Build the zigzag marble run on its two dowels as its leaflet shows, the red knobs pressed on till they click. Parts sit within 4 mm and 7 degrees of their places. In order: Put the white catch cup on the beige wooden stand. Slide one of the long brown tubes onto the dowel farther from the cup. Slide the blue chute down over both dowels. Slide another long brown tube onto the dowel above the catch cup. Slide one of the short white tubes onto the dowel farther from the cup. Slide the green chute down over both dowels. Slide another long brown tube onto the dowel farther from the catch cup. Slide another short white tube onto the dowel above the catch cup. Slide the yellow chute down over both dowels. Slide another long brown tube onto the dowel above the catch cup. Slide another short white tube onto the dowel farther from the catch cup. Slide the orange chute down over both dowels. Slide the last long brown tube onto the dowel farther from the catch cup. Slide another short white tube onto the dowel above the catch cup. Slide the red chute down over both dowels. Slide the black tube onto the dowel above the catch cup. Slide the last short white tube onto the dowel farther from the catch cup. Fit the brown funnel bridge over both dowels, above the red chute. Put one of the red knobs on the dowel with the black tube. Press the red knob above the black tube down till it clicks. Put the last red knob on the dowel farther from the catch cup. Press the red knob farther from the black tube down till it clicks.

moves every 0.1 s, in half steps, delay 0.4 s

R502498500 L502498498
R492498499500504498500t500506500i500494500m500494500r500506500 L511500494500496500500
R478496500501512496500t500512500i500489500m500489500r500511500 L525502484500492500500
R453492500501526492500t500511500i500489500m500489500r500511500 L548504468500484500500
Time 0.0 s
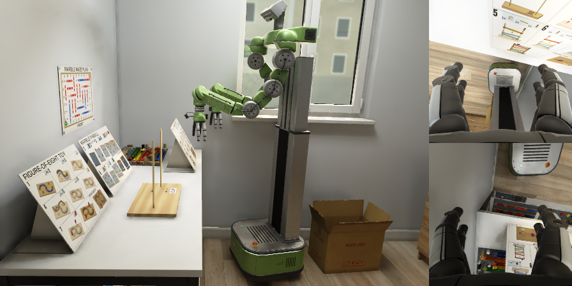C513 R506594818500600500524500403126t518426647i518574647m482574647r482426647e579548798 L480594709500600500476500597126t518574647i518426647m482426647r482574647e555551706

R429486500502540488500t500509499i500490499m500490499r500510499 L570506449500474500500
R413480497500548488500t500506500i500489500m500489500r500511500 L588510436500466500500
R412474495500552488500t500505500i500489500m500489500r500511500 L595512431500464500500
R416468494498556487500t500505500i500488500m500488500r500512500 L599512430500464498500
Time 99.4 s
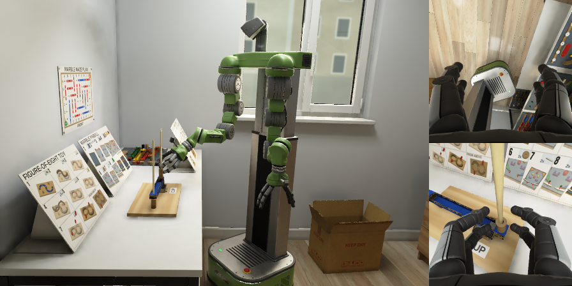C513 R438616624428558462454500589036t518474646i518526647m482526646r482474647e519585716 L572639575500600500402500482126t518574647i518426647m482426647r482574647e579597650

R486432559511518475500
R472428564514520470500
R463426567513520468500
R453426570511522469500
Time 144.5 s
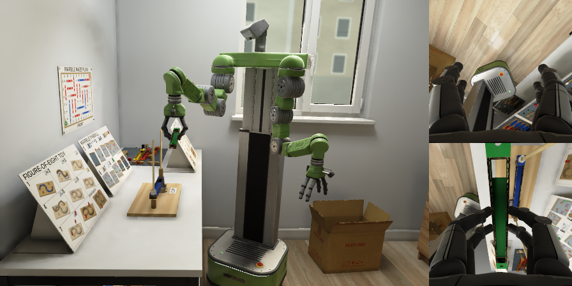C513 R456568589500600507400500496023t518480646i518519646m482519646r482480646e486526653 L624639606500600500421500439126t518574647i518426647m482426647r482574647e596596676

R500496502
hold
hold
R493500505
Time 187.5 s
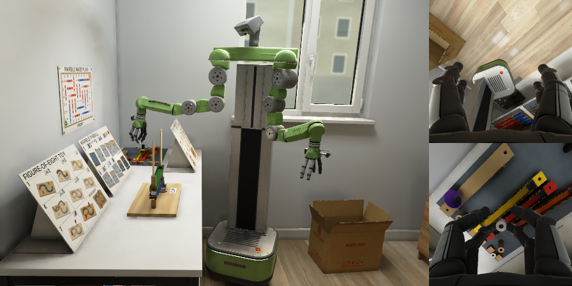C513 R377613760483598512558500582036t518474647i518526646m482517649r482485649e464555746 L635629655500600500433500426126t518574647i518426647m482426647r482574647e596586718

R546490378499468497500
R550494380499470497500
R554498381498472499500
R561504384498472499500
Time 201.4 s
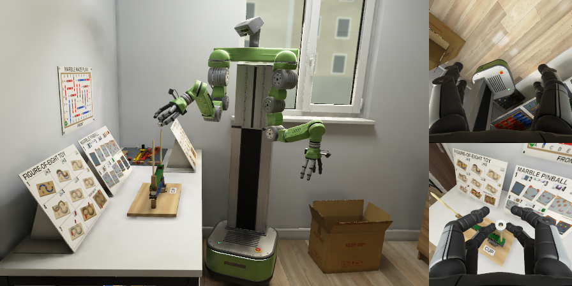C513 R436557623430558458448500586036t518474647i518526646m482516649r482484649e499559714 L635629655500600500433500426126t518574647i518426647m482426647r482574647e596587718

R501508503
R501510503
R499510502
R499510502
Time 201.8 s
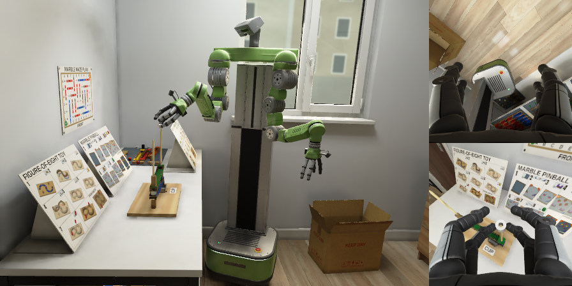C513 R436559623430558458448500586036t518474647i518526646m482516649r482484649e499560715 L635629655500600500433500426126t518574647i518426647m482426647r482574647e596587718

R499508502
R501504503
hold
hold
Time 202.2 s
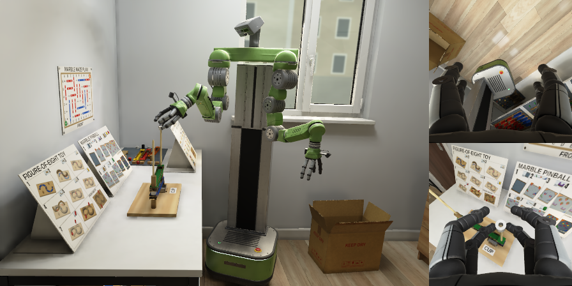C513 R437562623430558458448500586036t518474647i518526646m482516649r482484649e499561715 L635629655500600500433500426126t518574647i518426647m482426647r482574647e596587718

hold
R499514502
R499532502
R501560503
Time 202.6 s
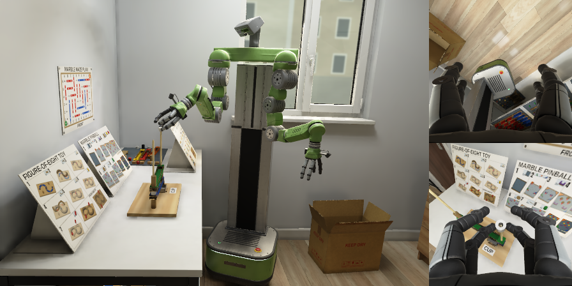C513 R437563623430558458448500586036t518474647i518526646m482516649r482484649e500561716 L635629655500600500433500426126t518574647i518426647m482426647r482574647e596587718

R501582503
R501596503
R499600504
R499602502500500500500
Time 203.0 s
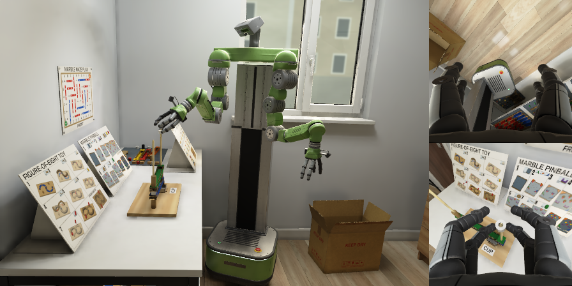C513 R436567623430558458448500586036t518474647i518526646m482516649r482484649e500563717 L635629655500600500433500426126t518574647i518426647m482426647r482574647e596587718

R501598503
R501582503
R501564503
R501540503
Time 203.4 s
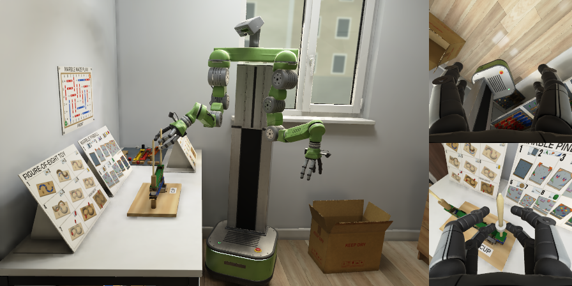C513 R436588623430558458449500586036t518474647i518526646m482516649r482484649e501568721 L635629655500600500433500426126t518574647i518426647m482426647r482574647e596587718

R501518503
R501506503500500500500
hold
hold
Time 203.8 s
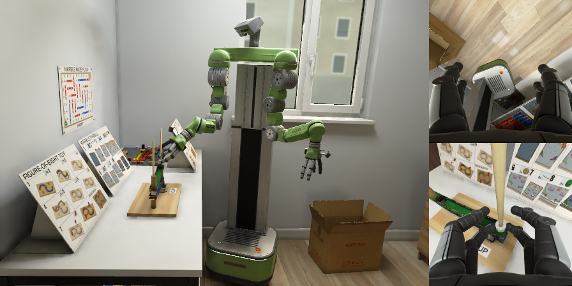C513 R436604623430558458449499586036t518474647i518526646m482516649r482484649e502573723 L635629655500600500433500426126t518574647i518426647m482426647r482574647e596587718

hold
Rt500497500i500504500m500512500r500489500
Rm500511500r500490499
Rm500511500
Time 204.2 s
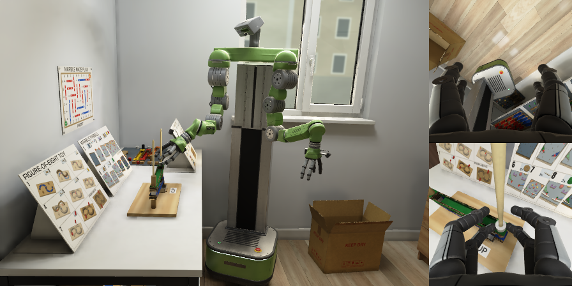C513 R437606623430558458449499586036t518474647i518526646m482516649r482484649e502573724 L635629655500600500433500426126t518574647i518426647m482426647r482574647e596587718

Ri500501500m500509499r500490499
Rm500504498r500494499
R499498502m500501498r500497499
hold
hold
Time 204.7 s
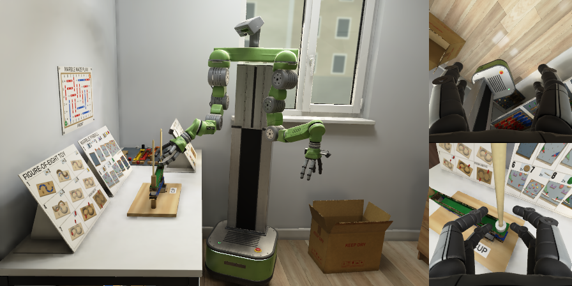C513 R437606623430558458449499586043t518471647i518529647m482527649r482475648e502573724 L635629655500600500433500426126t518574647i518426647m482426647r482574647e596587718

hold
R506498506t500495500i500505500m500505500r500495500
R516496510t500489500i500510500m500511500r500489500
R527490518t500485500i500515500m500515500r500485500
R538482524t500483500i500518500m500518500r500482500
R542478526504498495500t500486500i500515500m500515500r500485500
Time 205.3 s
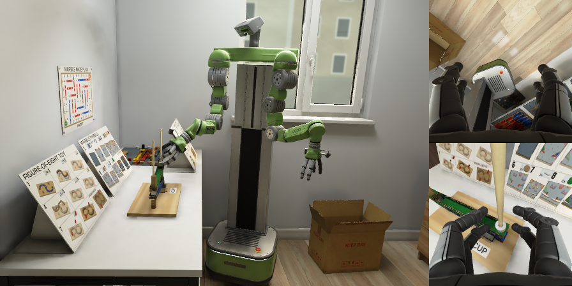C513 R436606623430558458449499586043t518471647i518529647m482529647r482471647e502573723 L635629655500600500433500426126t518574647i518426647m482426647r482574647e596587718

R537476522509496488500
R525478518514492479500m500504499r500496499
R513480511516490474500
R502484511519490471500
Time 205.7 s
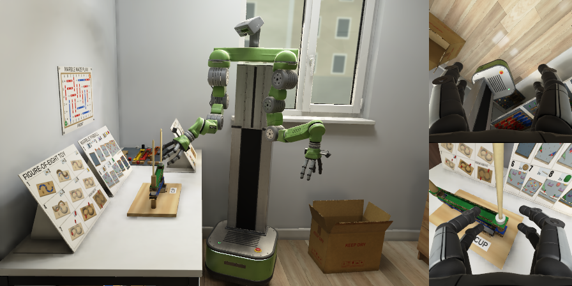C513 R442604627430558458449499586072t518455647i518544647m482544647r482456647e504574728 L635629655500600500433500426126t518574647i518426647m482426647r482574647e596587718

R495484515522490470500
R485486524524492470500
R475490534524492470500
R464494547522494470500
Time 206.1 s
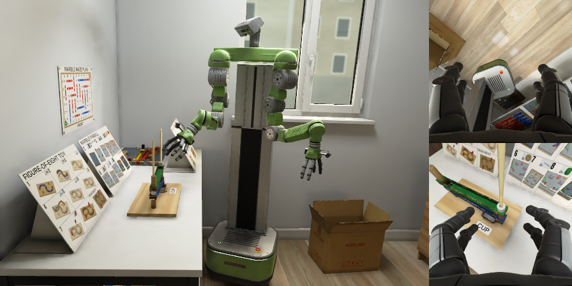C513 R448600630440569460444499583090t518447647i518553647m482553647r482448647e504570729 L635629655500600500433500426126t518574647i518426647m482426647r482574647e596587718

R454498558522494470500
R441502570523494472500
R432504582522494476500
R429506589518494479500
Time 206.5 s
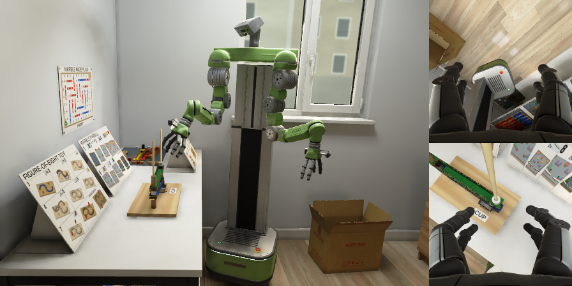C513 R446598635459586469439499579090t518447647i518553647m482553646r482447646e500564723 L635629655500600500433500426126t518574647i518426647m482426647r482574647e596587718

R430508594515494482500
R431508596514494486500
R435508598513492488500
R440506602512490491500
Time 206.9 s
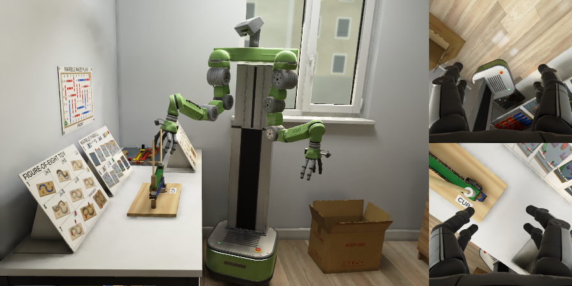C513 R434599649478596482435499576090t518447647i518553647m482553646r482447646e492559721 L635629655500600500433500426126t518574647i518426647m482426647r482574647e596587718

R444506603511490493500e470502517 Le500498500
R449504605509488493500e472502519
R453504606509486493500e474500520
R458502610508484495500e478500524
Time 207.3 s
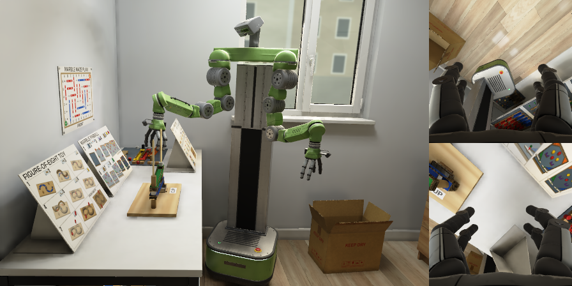C513 R420601669491599491431500572090t518447647i518553647m482553646r482447646e484556723 L635629655500600500433500426126t518574647i518426647m482426647r482574647e596587718

R464502612508484496500e482502527
R470500612507484498500e485506529 Le500498500
R475500614507482498500e487506529
R482500615505480498500e489508530
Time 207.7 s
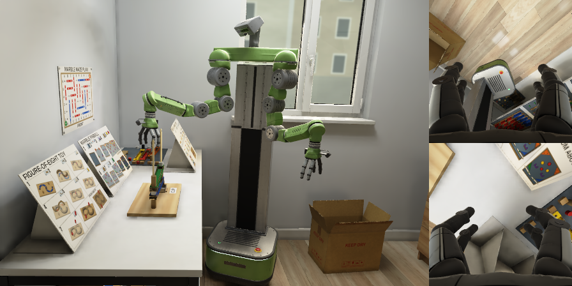C513 R409602691497600496424500565090t518447647i518553647m482553646r482447646e478556727 L635629655500600500433500426126t518574647i518426647m482426647r482574647e596586718

R486500616504480499500
R489500617504480499500
R494500617503480499500
R498498616502480501500
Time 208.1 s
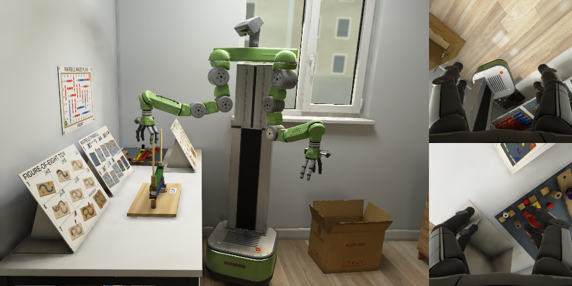C513 R402603715500600501417500555090t518447647i518553647m482553646r482447646e475556733 L635629655500600500433500426126t518574647i518426647m482426647r482574647e596586718

R502500618502482501500
R508502618502482501500
R511500617500480500500
R513500616499480502500
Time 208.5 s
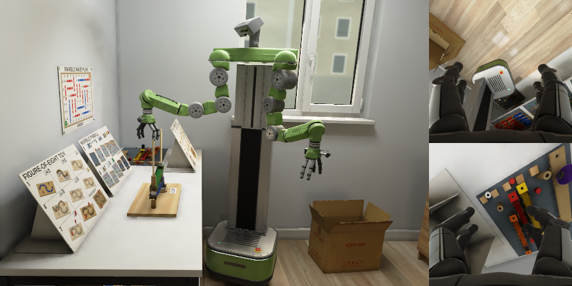C513 R399603740501600502409500542090t518447647i518553647m482553646r482447646e473558740 L635629655500600500433500426126t518574647i518426647m482426647r482574647e596587718

R516502614499482502500
R517502611497484501500
R517502604497486501500
R516500580499490502500
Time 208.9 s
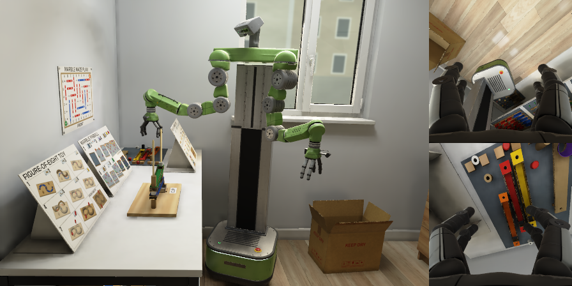C513 R400604765501600502404500529090t518447647i518553647m482553646r482447646e473559748 L635629655500600500433500426126t518574647i518426647m482426647r482574647e596587718

R511500551500492500500
R507500522
hold
R503498499
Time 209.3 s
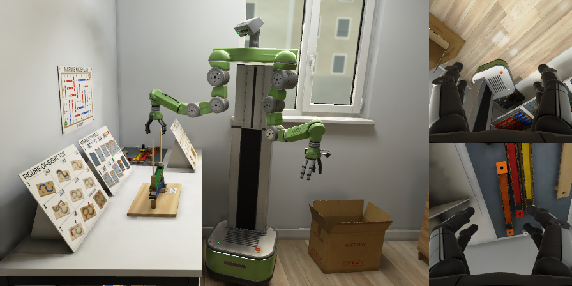C513 R403604788500600499401500517090t518447647i518553647m482553646r482447646e471560757 L635629655500600500433500426126t518574647i518426647m482426647r482574647e596587718

hold
hold
R500498500
R500494500e497510501 L502496501e497494501
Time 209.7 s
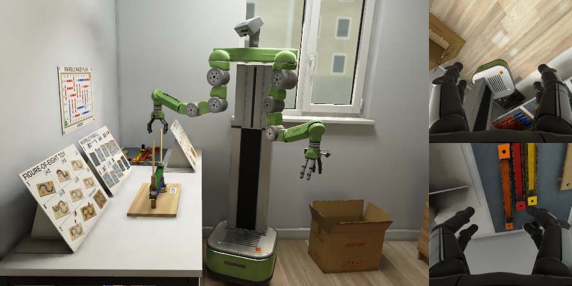C513 R405605795500600499401500513090t518447647i518553647m482553646r482447646e471560760 L635629655500600500433500426126t518574647i518426647m482426647r482574647e596587718

R502480501e497498501 L502482501e500486500
R503466499e499480502 L503468499e501478498
R503466499e500470500 L503468499e501474498
R503472499e500472500 L503472499e500474500
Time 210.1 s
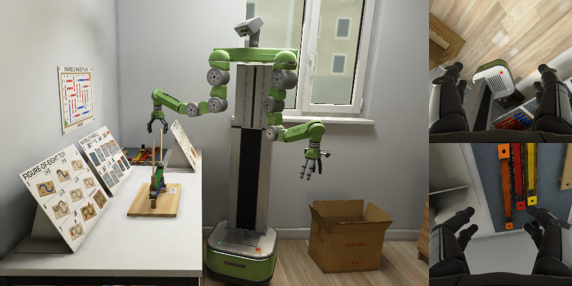C513 R405605795500600499401500513090t518447647i518553647m482553646r482447646e471560760 L635629655500600500433500426126t518574647i518426647m482426647r482574647e596587718

R502474501e500474500 L502474501e500474500
R500472500e500474500 L501474498e500474500
R500474500e502474501 L501476498e500474500
R503474499e503474499 L503476499e500474500
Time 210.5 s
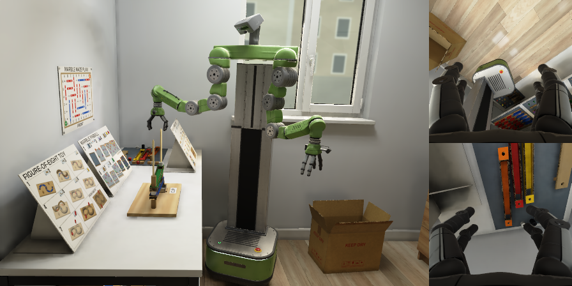C513 R405599795500600499401500513090t518447647i518553647m482553646r482447646e470557760 L635623655500600500433500426126t518574647i518426647m482426647r482574647e596583718

R503472499e503476499 L502476501e497474501
Re503480499 L502484501e497476503
Re503490499 Le497486503
hold
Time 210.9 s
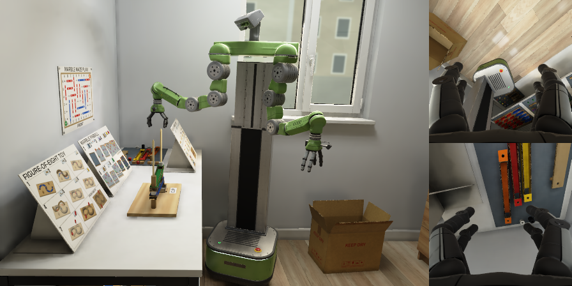C513 R404593795500600499401500513090t518447647i518553647m482553646r482447646e470551760 L635618655500600500433500426126t518574647i518426647m482426647r482574647e596577718

R502498501
hold
hold
B501498509
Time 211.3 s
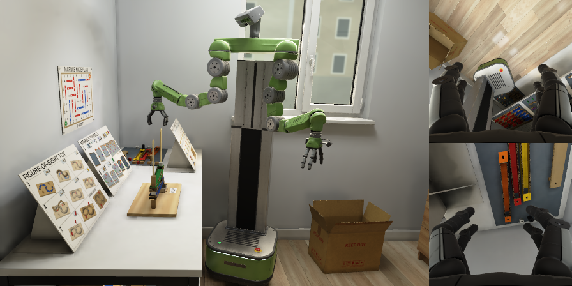C513 R405591795500600499401500513090t518447647i518553647m482553646r482447646e470547760 L635615655500600500433500426126t518574647i518426647m482426647r482574647e596572718

B505495525
B508492542
B510491550
B509491549
B507492537
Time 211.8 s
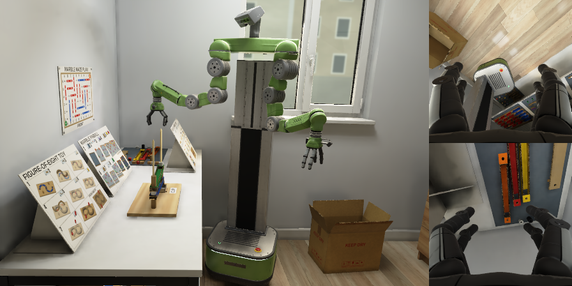C513 R403590792500600499401500511090t518447647i518553647m482553646r482447646e470547760 L636615657500600500434500425126t518574647i518426647m482426647r482574647e596572718

B503496519
hold
hold
hold
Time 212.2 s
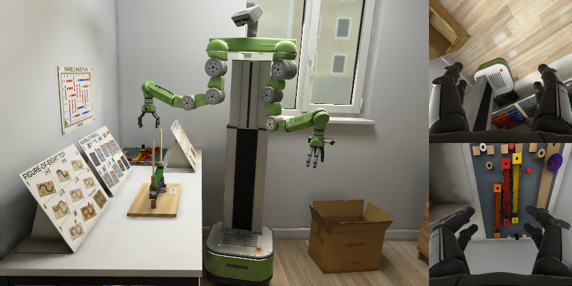C513 R393591767500600499400500498090t518447647i518553647m482553646r482447646e464547745 L642615665500600500445500416126t518574647i518426647m482426647r482574647e594572721

hold
hold
hold
hold
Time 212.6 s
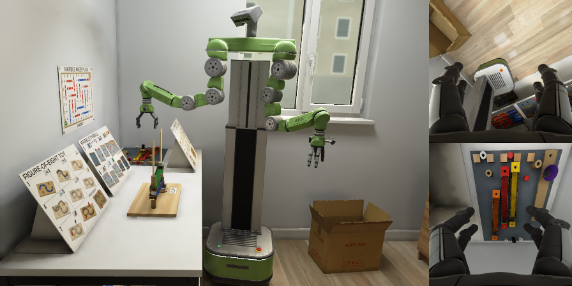C513 R393590765500600499400500496090t518447647i518553647m482553646r482447646e463547741 L644615667500600500447500415126t518574647i518426647m482426647r482574647e594572721

hold
hold
R495514504
R485534505
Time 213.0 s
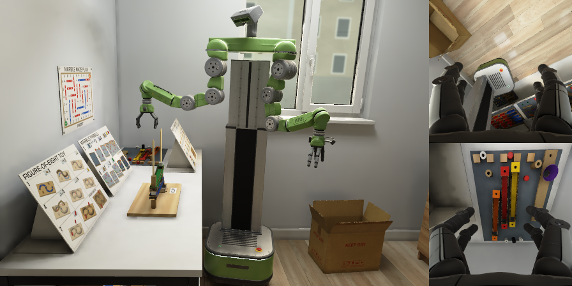C513 R392591764500600499400500496090t518447647i518553647m482553646r482447646e463547742 L643615666500600500447500415126t518574647i518426647m482426647r482574647e594572721

R469564510
R458588513
R452602516
R454598515
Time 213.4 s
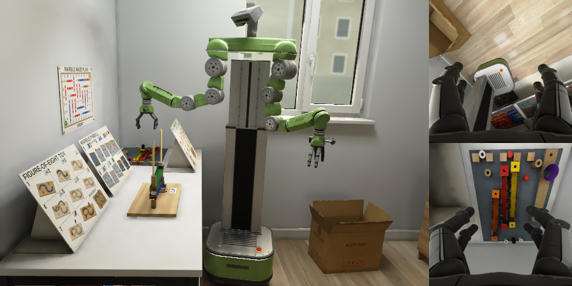C513 R392593765500600499400500496090t518447647i518553647m482553646r482447646e463548742 L644615666500600500447500415126t518574647i518426647m482426647r482574647e594572721

R468572512
R480544507
R491520504
R497508501
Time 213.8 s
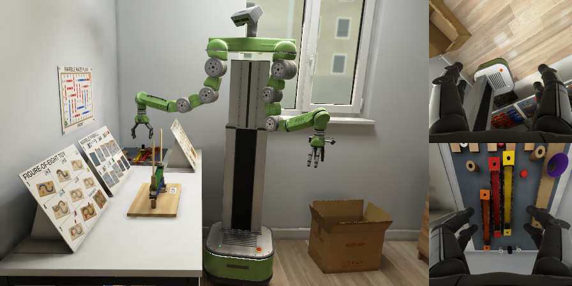C513 R382611768502600499400502496090t518447647i518553647m482553646r482447646e456551744 L643615666500600500447500415126t518574647i518426647m482426647r482574647e594572721

R500502500
hold
hold
hold
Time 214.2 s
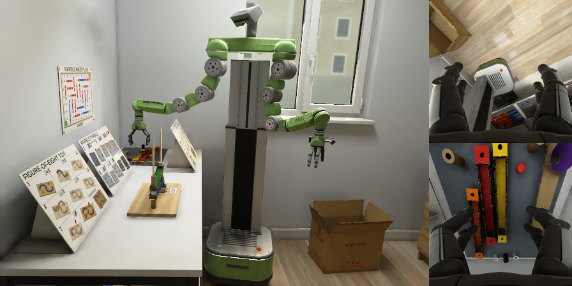C513 R378620769501600499400501496090t518447647i518553647m482553646r482447646e451551746 L644615666500600500447500415126t518574647i518426647m482426647r482574647e594572721

hold
hold
R504496498
hold
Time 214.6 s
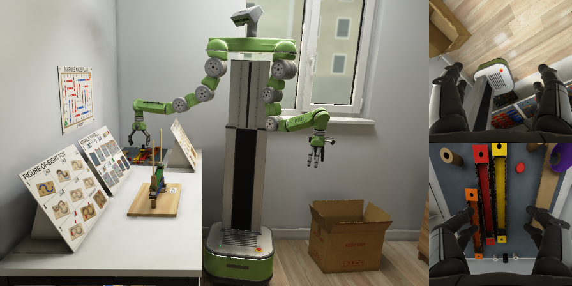C513 R378621769500600499400500496090t518447647i518553647m482553646r482447646e451551746 L644615666500600500447500415126t518574647i518426647m482426647r482574647e594572721

hold
R503500499
hold
hold
R513508501500500496500t500505500i500495500m500495500r500505500
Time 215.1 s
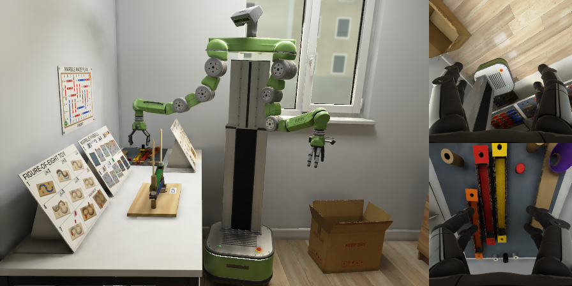C513 R378620769500600499400500496090t518447647i518553647m482553646r482447646e451552745 L644615666500600500447500415126t518574647i518426647m482426647r482574647e594572721

R527518502502500489500t500510499i500487500m500486500r500514500
R540530502501500482500t500502500i500498500m500498500r500502500
R546536504502500480500t500503500i500493500m500493500r500507500
R540542502501500482500t500498500i500503500m500504500r500496500
R530546501501500487500
R515540502
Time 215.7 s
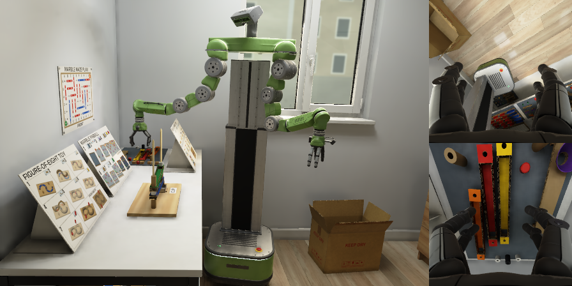C513 R381623769504600500400504496080t518452647i518548647m482548646r482452646e452552745 L644615666500600500447500415126t518574647i518426647m482426647r482574647e594572721

R506534501501500498500
R502522501
R501514498
R494504499
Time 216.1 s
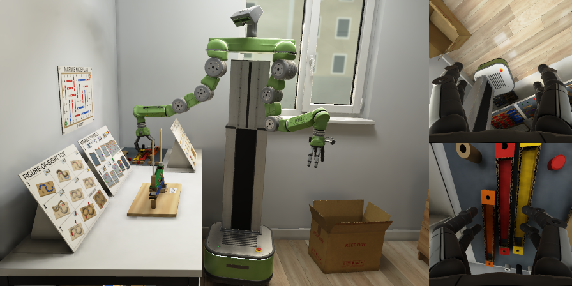C513 R389632770516599500401516496078t518452647i518546647m482547647r482453647e450552746 L644615666500600500447500415126t518574647i518426647m482426647r482574647e594572721

R488500497
R479498500
R478498499
R478498499
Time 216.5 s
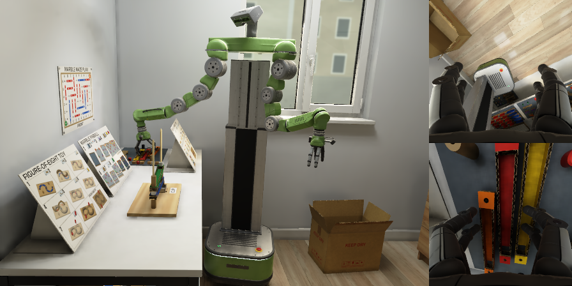C513 R390637770518598501402518496080t518452647i518548647m482548647r482452646e449552746 L644615666500600500447500415126t518574647i518426647m482426647r482574647e594572721

R482498499
hold
hold
R503490499
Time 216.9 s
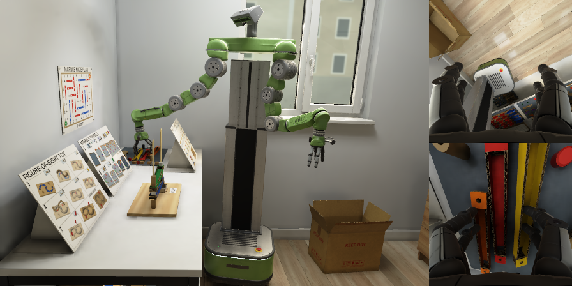C513 R386637770517598501402517496080t518452647i518547647m482548647r482452646e443548747 L644615666500600500447500415126t518574647i518426647m482426647r482574647e594572721

R504482500
R504478500
R503478499
R501484498
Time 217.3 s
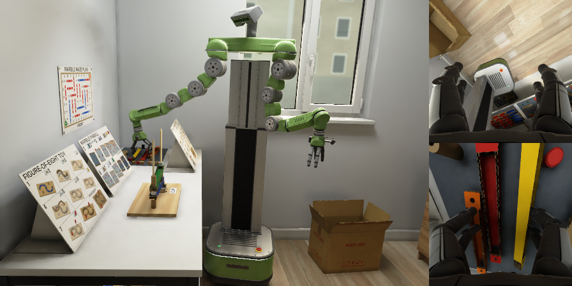C513 R383638770517598501402517496080t518452647i518548647m482548647r482452646e440545748 L643615666500600500447500415126t518574647i518426647m482426647r482574647e594572721

hold
hold
hold
R502494501t500506500i500495500m500494500r500506500
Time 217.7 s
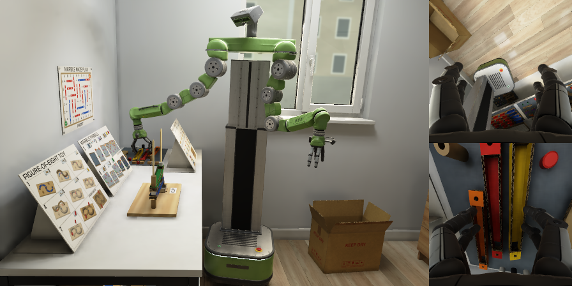C513 R384634769517599501402517496080t518452647i518548647m482548647r482452646e442546747 L644615666500600500447500415126t518574647i518426647m482426647r482574647e594572721

R502492501t500512500i500489500m500489500r500511500
R503486499t500512500i500488500m500488500r500512500
R503482499t500511500i500488500m500488500r500512500
R500478500t500511500i500488500m500488500r500512500
R498480499499500502500t500504500i500496500m500496500r500504500
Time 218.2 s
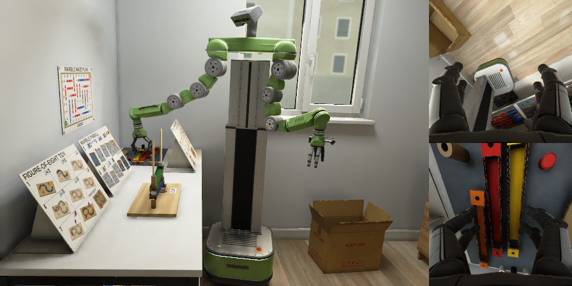C513 R383633769517598501402517496078t518453647i518547647m482547647r482453646e442546747 L644615666500600500447500415126t518574647i518426647m482426647r482574647e594572721

R494480499500500504500t500509498i500486497m500486497r500514497
R490484497500500507500t500502500i500497500m500498500r500502500
R489484496499500509500t500502500i500497500m500497500r500503500
R489486496499500509500t500514496i500481494m500482494r500518494
